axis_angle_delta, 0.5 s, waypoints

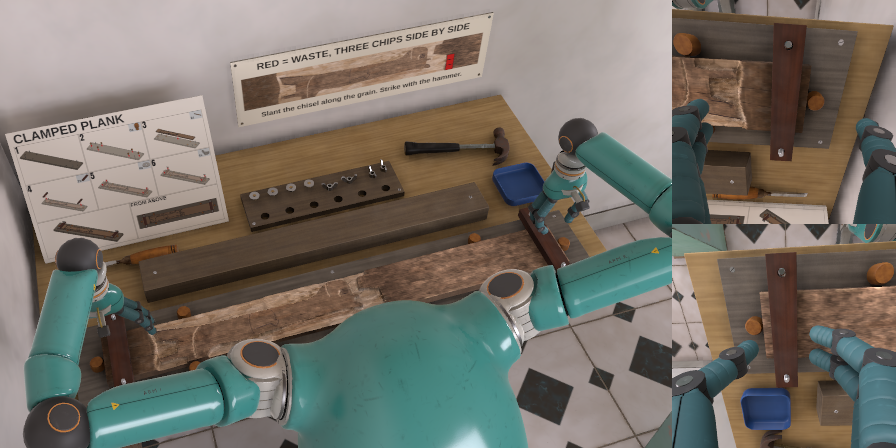R 319 -466 118, -5 -2 -100, 0 100 -2, 46, tips 0 -32 146, 12 31 147, -12 31 146. L 329 465 115, 0 -1 -100, 0 100 -1, 126, tips 0 75 145, 12 -74 147, -12 -74 147. Base. Camera -543 310 1376, 61 -20 -77, -31 -95 0

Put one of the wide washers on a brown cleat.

right gripper: 12.6; thumb: 0.0 -4.1 0.0; index: 0.0 4.3 -0.1; middle: 0.0 4.3 0.0
left thumb: 0.0 -0.1 0.0; index: 0.0 0.0 0.0; middle: 0.0 0.0 -0.1
base: 0.0 0.0 0.0
